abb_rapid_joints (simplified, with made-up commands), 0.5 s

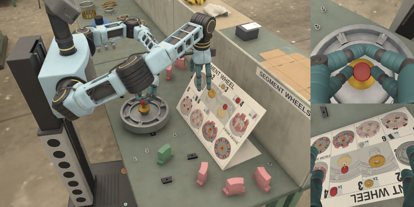R joints 120 18 -107 60 -62 98 130, 556 -122 302, 0 0 -100, 0 100 0, 112, tips 19 -66 131, 19 66 131, -19 66 131, -19 -66 131. L joints 84 37 -92 109 126 -69 16, 314 -12 132, -51 -49 -70, -69 72 0, 0, tips 19 9 127, 19 -3 125, -19 -19 131, -19 19 130. Torso joints 672. Base. Camera 332 -962 919, 4 76 -65, 99 -11 -7
T_ROB_R: MoveAbsJ [120.0,17.7,-107.3,59.8,-61.8,98.2,129.8], v10, fine, tool0;
T_ROB_R: g_MoveTo 111.7;
T_ROB_R: Set_thumb [18.6,-65.8,131.2];
T_ROB_R: Set_index [18.6,65.7,131.2];
T_ROB_R: Set_middle [-18.6,65.7,131.2];
T_ROB_R: Set_ring [-18.6,-65.7,131.2];
T_ROB_L: MoveAbsJ [83.5,36.5,-91.9,108.8,126.0,-68.8,16.4], v10, fine, tool0;
T_ROB_L: g_MoveTo 0.0;
T_ROB_L: Set_thumb [18.5,8.7,126.9];
T_ROB_L: Set_index [18.6,-3.1,124.9];
T_ROB_L: Set_middle [-18.6,-19.1,130.7];
T_ROB_L: Set_ring [-18.6,18.6,130.5];
Set_torso [672.0];
Set_base [0.0,0.0,0.0];

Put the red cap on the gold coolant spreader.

T_ROB_L: Set_thumb [18.5,2.3,123.5];
T_ROB_L: Set_index [18.6,6.2,119.1];
T_ROB_L: Set_middle [-18.6,6.2,119.0];
T_ROB_L: Set_ring [-18.6,-6.8,118.7];
Set_base [0.0,-0.2,0.0];
